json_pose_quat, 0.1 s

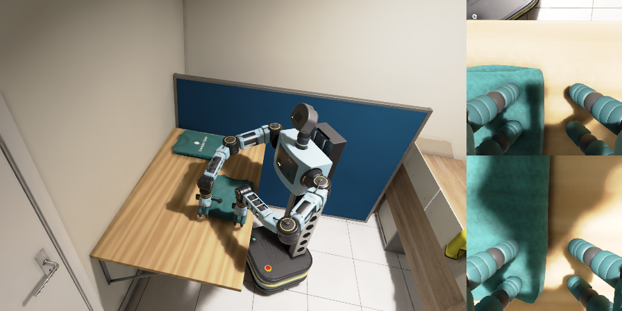R 554 -27 31, 0 0 -100, 52 86 0, 40, tips 19 -28 131, 19 28 131, -19 28 131, -19 -28 131. L 392 81 29, 0 0 -100, 52 86 0, 40, tips 19 28 131, 19 -28 131, -19 -28 131, -19 28 131. Base. Camera 853 954 1259, -32 -72 -62, -94 35 8
{"right": {"position": [0.554, -0.027, 0.031], "rotation": [0.002, 0.268, 0.963, 0.000], "gripper": 0.040, "thumb": [0.019, -0.028, 0.131], "index": [0.019, 0.028, 0.131], "middle": [-0.019, 0.028, 0.131], "ring": [-0.019, -0.028, 0.131]}, "left": {"position": [0.392, 0.081, 0.029], "rotation": [0.000, 0.267, 0.964, 0.000], "gripper": 0.040, "thumb": [0.019, 0.028, 0.131], "index": [0.019, -0.028, 0.131], "middle": [-0.019, -0.028, 0.131], "ring": [-0.019, 0.028, 0.131]}, "base": [0.000, 0.000, 0.000]}

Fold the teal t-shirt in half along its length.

{"right": {"position": [0.546, -0.037, 0.030], "rotation": [0.000, 0.268, 0.963, 0.000], "middle": [-0.019, 0.028, 0.132]}, "left": {"position": [0.384, 0.072, 0.029], "rotation": [-0.001, 0.268, 0.964, 0.000], "gripper": 0.039}, "base": [0.006, 0.007, 0.000]}
